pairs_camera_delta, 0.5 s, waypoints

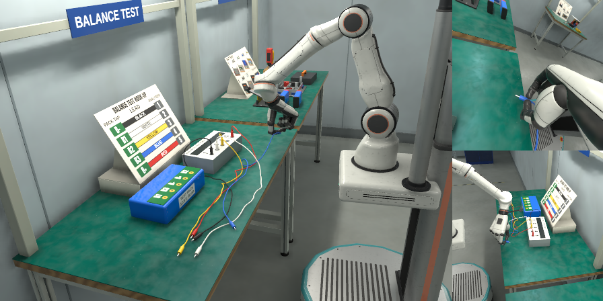R 234 -71 1752, -6 90 43, 80 -22 56, 0, tips 25 54 154, 26 79 156, 9 64 89, -15 61 79, -31 60 72. Base. Camera 756, -5 -91 -42

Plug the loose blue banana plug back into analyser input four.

position x=-20 y=-24 z=-48 rotation rx=-22.9 ry=+18.1 rz=+12.0 thumb thumb_x=+2 thumb_y=+13 thumb_z=-6 index index_x=+2 index_y=-13 index_z=-7 middle middle_x=+0 middle_y=-1 middle_z=+1 ring ring_x=+0 ring_y=+0 ring_z=+0 little little_x=+1 little_y=+0 little_z=+0 | base forward=+0 left=+0 turn_left=+0.0
